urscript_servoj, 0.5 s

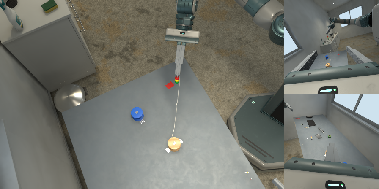R joints 75 105 -54 124 -66 49 -9, 490 -463 1281, 73 41 -55, 49 -87 0, 0. L joints 43 23 -11 105 -64 84 -48, 542 66 1239, -18 -98 -7, -97 19 -16, 128. Torso joints 771. Camera 929 -123 2305, -24 -34 -91, -65 75 -11
servoj([1.3143, 1.8412, -0.9477, 2.1707, -1.1606, 0.8544, -0.1633]) # right
rq_move(255) # right
servoj([0.7483, 0.4030, -0.1944, 1.8283, -1.1141, 1.4642, -0.8437]) # left
rq_move(0) # left
set_torso([0.771])

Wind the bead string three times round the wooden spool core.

servoj([1.3113, 1.6503, -0.8988, 2.2803, -1.0412, 0.9355, -0.2778]) # right
servoj([0.7487, 0.4028, -0.1949, 1.8272, -1.1149, 1.4642, -0.8442]) # left
